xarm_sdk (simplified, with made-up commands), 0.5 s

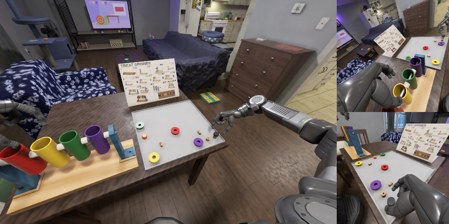R 411 -460 81, -29 49 -82, 86 51 0, 28, tips 15 17 125, 15 76 125, 6 43 74, -10 41 66, -22 40 59. L 466 252 293, -10 -22 -97, -82 57 -5, 60, tips 15 -9 125, 24 -84 126, 6 -85 126, -10 -40 66, -22 -39 60. Base. Head -21 37. Camera 120 -33 580, 69 -29 -67, -36 -93 3
right.set_servo_cartesian([411.1, -460.3, 81.1, -179.8, -34.9, 120.4])
right.set_gripper_position(248)
right.move_thumb(14.7, 16.8, 124.9)
right.move_index(15.1, 76.3, 125.3)
right.move_middle(6.5, 43.3, 74.3)
right.move_ring(-9.8, 40.5, 65.6)
right.move_little(-21.6, 39.5, 59.2)
left.set_servo_cartesian([466.4, 252.2, 293.5, -177.3, -13.7, -125.2])
left.set_gripper_position(535)
left.move_thumb(15.0, -8.6, 124.6)
left.move_index(24.0, -83.7, 125.6)
left.move_middle(6.3, -84.5, 125.9)
left.move_ring(-10.2, -40.1, 65.9)
left.move_little(-21.7, -39.0, 59.8)
base.move(0.0, 0.0, 0.0)
head.move(-21.4, 36.7)

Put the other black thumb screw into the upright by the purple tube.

right.set_servo_cartesian([413.1, -459.2, 54.2, -179.8, -34.9, 120.9])
right.set_gripper_position(245)
right.move_thumb(14.8, 16.8, 124.9)
right.move_index(15.1, 76.3, 124.9)
right.move_middle(6.5, 43.6, 74.1)
right.move_ring(-9.9, 40.8, 65.1)
right.move_little(-21.4, 39.5, 58.9)
left.set_servo_cartesian([465.3, 252.9, 292.8, -177.3, -13.8, -125.2])
left.set_gripper_position(536)
left.move_thumb(14.8, -8.8, 124.6)
left.move_index(24.0, -83.9, 125.6)
left.move_middle(6.3, -84.7, 126.0)
left.move_ring(-10.2, -40.1, 65.5)
left.move_little(-21.5, -39.0, 60.0)
base.move(0.2, -0.1, 0.0)
